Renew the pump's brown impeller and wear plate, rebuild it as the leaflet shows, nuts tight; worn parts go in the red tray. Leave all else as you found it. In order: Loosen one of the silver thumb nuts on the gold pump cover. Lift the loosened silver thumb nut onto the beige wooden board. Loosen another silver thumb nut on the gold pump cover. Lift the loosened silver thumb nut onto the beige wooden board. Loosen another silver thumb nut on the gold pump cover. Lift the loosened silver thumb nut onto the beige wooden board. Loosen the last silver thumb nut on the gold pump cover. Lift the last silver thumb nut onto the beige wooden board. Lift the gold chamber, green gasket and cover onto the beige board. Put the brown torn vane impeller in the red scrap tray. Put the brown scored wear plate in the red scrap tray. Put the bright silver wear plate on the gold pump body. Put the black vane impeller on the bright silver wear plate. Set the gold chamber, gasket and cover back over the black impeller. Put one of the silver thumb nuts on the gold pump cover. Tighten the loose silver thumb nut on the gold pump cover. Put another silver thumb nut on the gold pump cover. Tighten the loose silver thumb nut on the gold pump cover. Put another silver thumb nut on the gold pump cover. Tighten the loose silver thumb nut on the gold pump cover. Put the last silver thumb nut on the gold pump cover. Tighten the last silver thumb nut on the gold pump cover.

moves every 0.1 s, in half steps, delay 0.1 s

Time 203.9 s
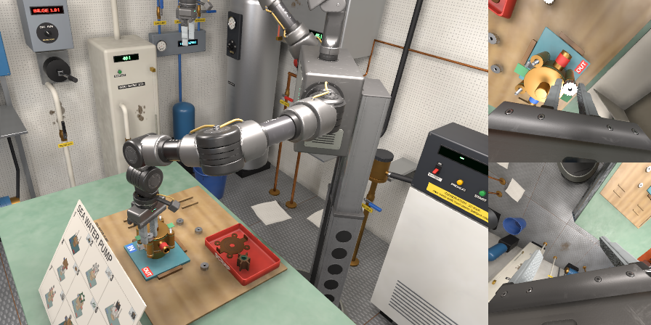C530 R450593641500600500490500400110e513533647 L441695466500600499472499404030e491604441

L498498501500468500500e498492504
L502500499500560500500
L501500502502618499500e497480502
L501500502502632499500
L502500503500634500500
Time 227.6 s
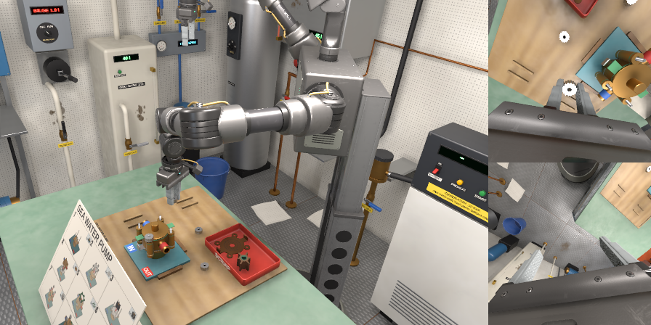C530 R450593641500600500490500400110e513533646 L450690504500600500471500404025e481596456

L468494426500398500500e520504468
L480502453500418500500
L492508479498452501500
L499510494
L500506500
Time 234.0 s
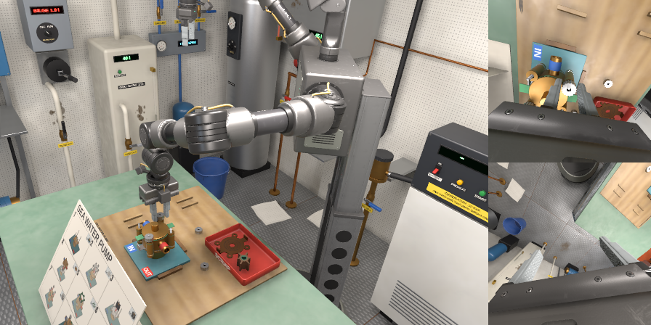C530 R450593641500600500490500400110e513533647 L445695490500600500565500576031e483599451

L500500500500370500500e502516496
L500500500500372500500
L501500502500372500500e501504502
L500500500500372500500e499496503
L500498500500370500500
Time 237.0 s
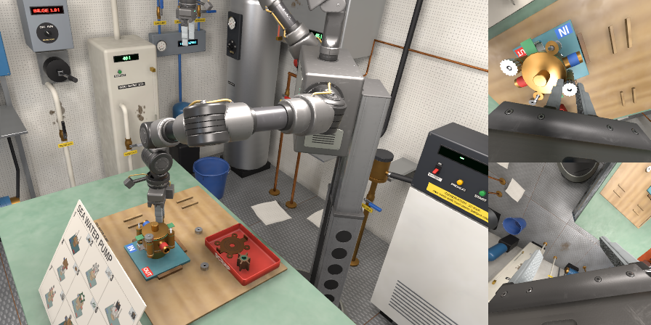C530 R450593641500600500490500400110e513533647 L444695490500600500522500598025e482594454

L501500502500630500500
L501500502500630500500e501504497
L501500502500630500500
L501500502500628500500e500502500
L501500502500630500500
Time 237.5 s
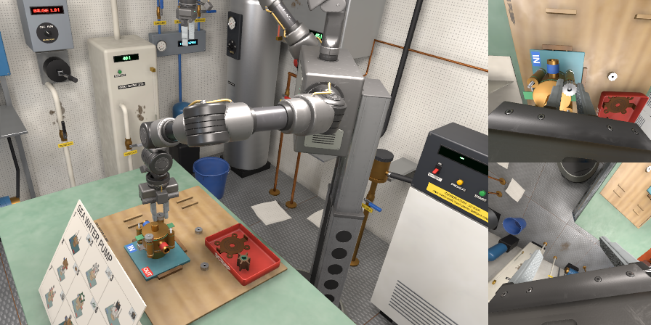C530 R450593641500600500490500400110e513533647 L444695490500600500597500524025e482594454

L501500502500632500500
L501500502500632500500
L501500502500622500500
L501500502500580500500
L501500502500532500500
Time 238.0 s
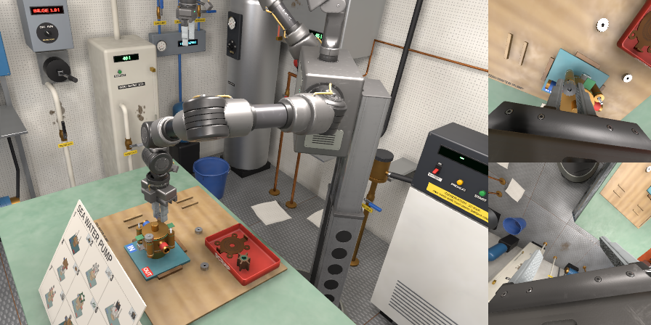C530 R450593641500600500490500400110e513533646 L444695490500600500566500425025e482591456

hold
hold
L501500502500450500510
L501500502500400500505
L500500500500372500500e504518488
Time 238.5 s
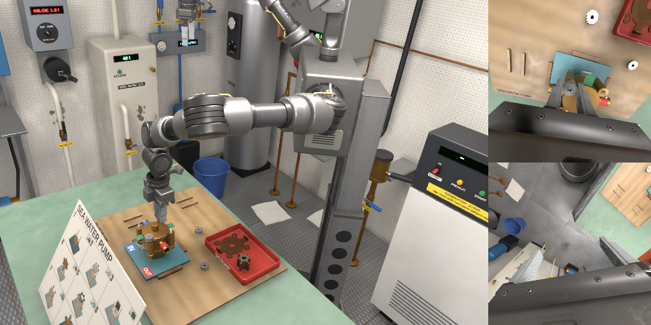C530 R450593641500600500490500400110e513533646 L445695490500600500576500435035e482592455

L500498500500368500500
L500500500500370500500
L500500500500370500500
L500500500500370500500
L500500500500370500500e503514493
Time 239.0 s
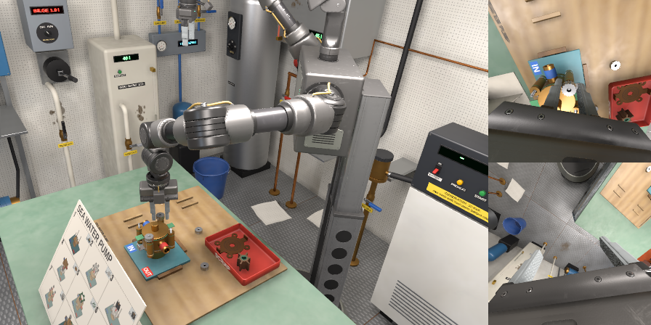C530 R450593641500600500490500400110e513533647 L444695491500600500591500541030e483598453

L502500499500372500500
L500498500500372500500
L500500500500370500500
L500500500498370501500
L502502499498372501500e502514496
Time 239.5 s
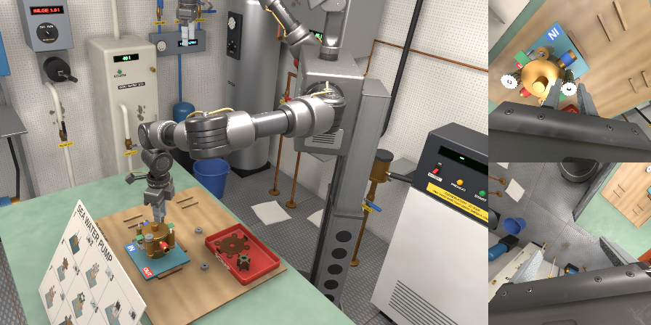C530 R450593641500600500490500400110e513532647 L444695490500600500503500600030e484602451

L500500500500370500500e500500500
L500500500500370500500
L500498500500370500500e498494501
L503500501500372500500e499492503
L501498502500370500500
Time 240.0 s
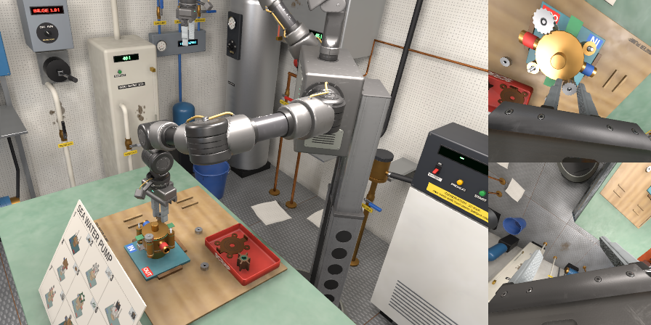C530 R450593641500600500490500400110e513533647 L444695490500600500411500546030e484602451

L500500500500370500500e498498501
L499500498500370500500
L500500500500372500500e501498502
L501500502502372499500e499496498
L501500502500372500500
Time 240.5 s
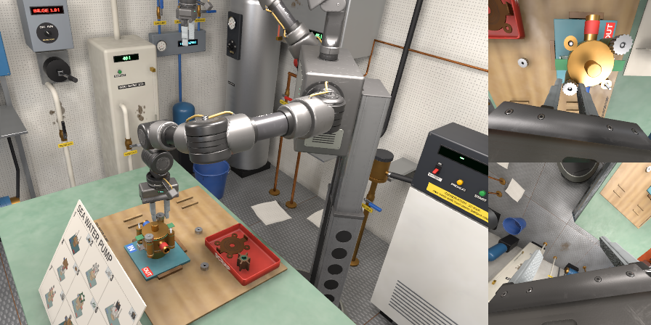C530 R450593641500600500490500400110e513533646 L445696490500600500420500440030e484602451

L500498500500386500470e502504499
L502500499500470500500
L500500500500562500500e497482507
L501500502500618500500
L501500502500630500500
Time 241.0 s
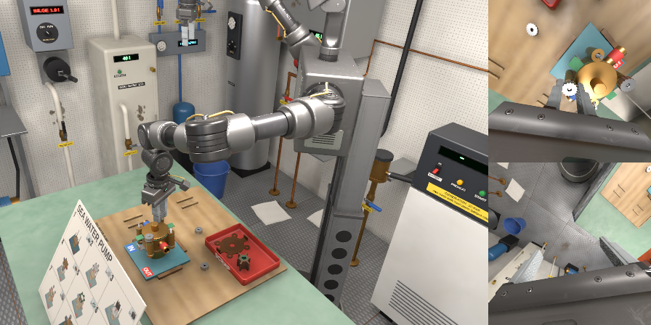C530 R450593641500600500490500400110e513533646 L444695490500600500439500420025e483600452

L501500502500632500500e497482507
L501500502500630500500
L501500502500630500500e494476513
L501500502500630500500
L501500502500632500500
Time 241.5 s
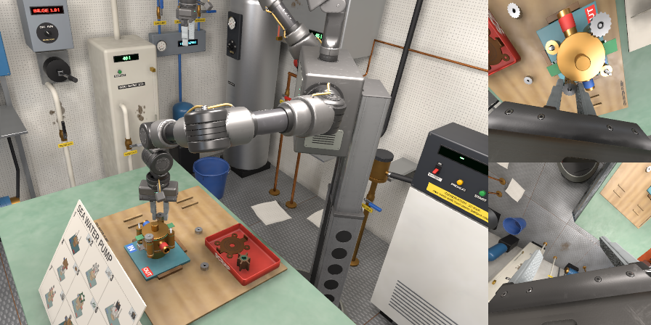C530 R450593641500600500490500400110e513533646 L444695490500600500402500520025e482595453

L501500502500630500500e497494507
L501500502500630500500
L501500502500630500500e501504497
L501500502500630500500
L501500502500630500500e501504497
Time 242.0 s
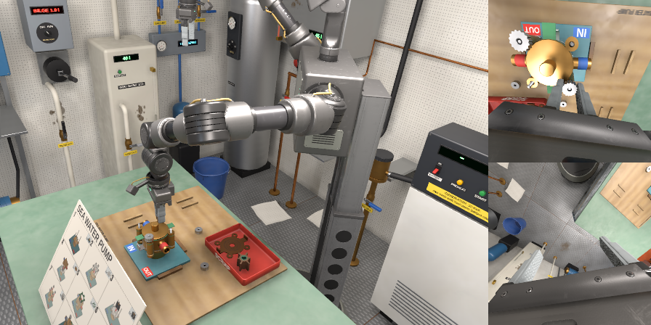C530 R450593641500600500490500400110e513533647 L444695490500600500477500597025e482594454

L501500502500628500500
L501500502500628500500e500500500
L501500502500630500500e500502500
L501500502500632500500
L501500502500628500500e501504497
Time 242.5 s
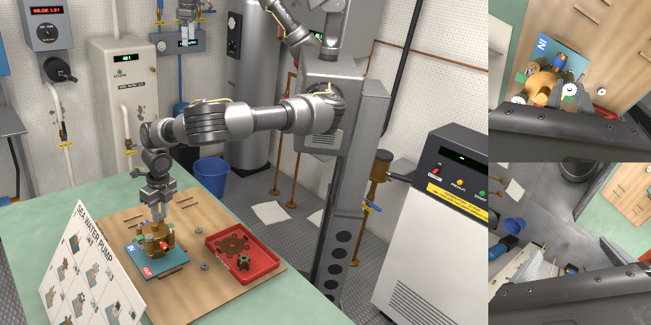C530 R450593641500600500490500400110e513533646 L444696490500600500578500563025e482594454

L501500502500630500500
L501500502500630500500
L501500502501630502500
L501500502500630500500
L501500502500624500500
